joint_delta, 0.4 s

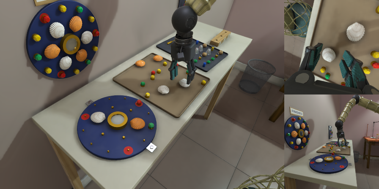R joints 129 30 24 109 -50 -50 -38, 663 -231 56, -18 3 -98, 96 -23 -19, 61. Torso joints 626. Base. Camera 631 418 523, 21 -70 -69, -93 -35 6

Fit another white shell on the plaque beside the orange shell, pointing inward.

R547454432569417650647500 B500500500
